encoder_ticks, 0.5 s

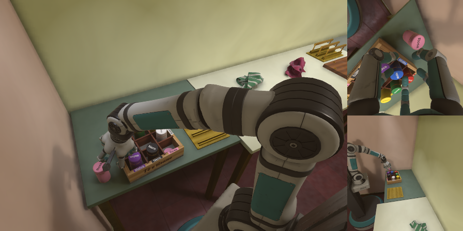R joints -16 0 123 0 37 36, 531 136 159, 34 9 -94, 89 -35 29, 59, tips 0 -37 146, 36 -12 146, 22 31 146, -22 30 147, -36 -12 146. Torso joints 520. Base. Camera 87 282 786, 49 -50 -71, -70 -71 1
1864,2048,3443,2043,2464,2461,59,0,-37,146,36,-12,146,22,31,146,-22,30,147,-36,-12,146,520,0,0,2048

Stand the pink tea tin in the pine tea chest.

1806,2157,3364,2047,2423,2457,59,0,-37,146,36,-11,146,22,31,146,-22,30,146,-35,-12,146,520,0,0,2048
